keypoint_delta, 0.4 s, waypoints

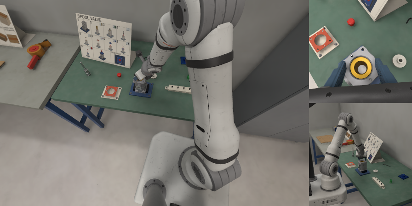R -91 617 520, -41 82 39, 69 0 72, 60. Camera 767, 0 88 47, 100 0 0

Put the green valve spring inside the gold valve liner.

R551472508501497515507494509
